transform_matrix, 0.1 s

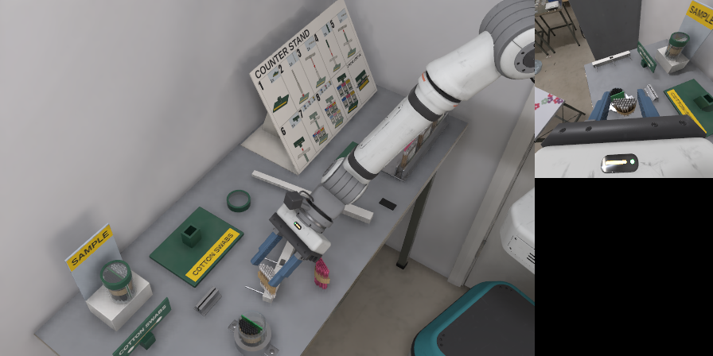R 363 650 929, 3 80 -60, 100 -3 1, 48. Camera -90 989 1827, 53 -40 -75, -61 -79 -1
matrix: 0.015 0.999 0.029 0.363 0.601 -0.032 0.798 0.650 0.799 0.005 -0.601 0.929; gripper: 0.048

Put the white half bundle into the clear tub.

matrix: -0.084 0.990 -0.110 0.351 0.593 0.138 0.793 0.678 0.801 0.001 -0.599 0.925; gripper: 0.042
